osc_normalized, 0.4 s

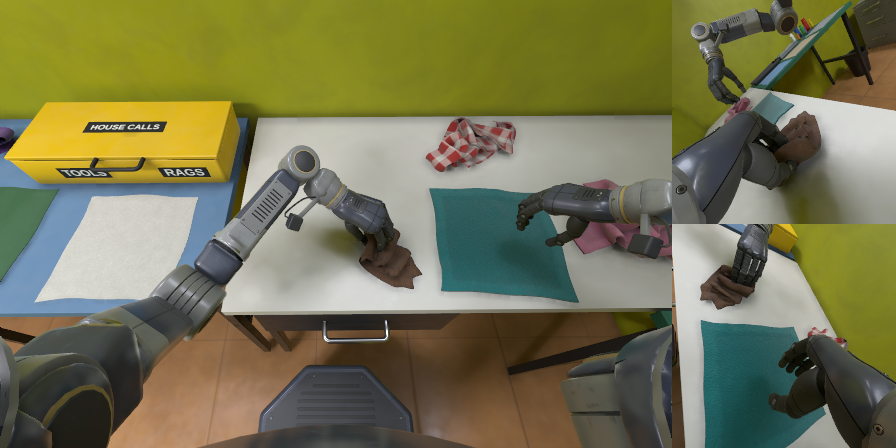R 403 -396 888, 0 0 -100, 70 71 0, 40, tips 15 19 125, 21 75 125, 4 74 125, -13 75 122, -28 77 109. L 420 -84 807, -12 -30 -95, 38 87 -32, 11, tips 16 -33 124, 20 -60 126, 3 -60 125, -13 -56 122, -28 -54 109. Base. Head 0 58. Camera 101 -2 1404, 53 0 -85, 0 -100 0

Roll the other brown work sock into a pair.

[0.000, 0.000, 0.000, 0.000, 0.000, 0.000, 0.16, 0.000, 0.000, 0.000, 0.000, 0.000, 0.000, 0.000, 0.000, 0.000, 0.000, 0.000, 0.000, 0.000, 0.000, 0.000, -0.005, -0.033, 0.122, 0.322, -0.148, -0.066, 1.00, 0.000, 0.000, 0.000, 0.000, 0.000, 0.000, 0.000, 0.000, 0.000, 0.004, 0.008, 0.000, -0.001, 0.006, 0.000, 0.000, 0.000, 0.000, 0.000, 0.000]
